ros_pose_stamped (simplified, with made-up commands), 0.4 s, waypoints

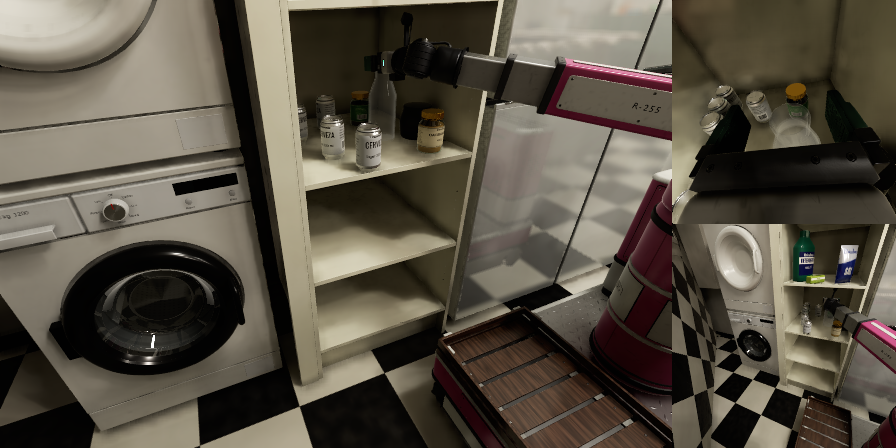R 394 -692 1002, 1 -99 -11, -100 -1 -1, 94. Camera 926 292 1136, -29 -80 -52, -93 37 -4
pose: {position: {x: 0.3943, y: -0.6917, z: 1.0019}, orientation: {x: 0.527, y: -0.526, z: 0.475, w: 0.469}}
gripper: {position: 0.0940}

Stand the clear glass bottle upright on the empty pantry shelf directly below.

pose: {position: {x: 0.3938, y: -0.7044, z: 0.9708}, orientation: {x: 0.498, y: -0.501, z: 0.502, w: 0.499}}
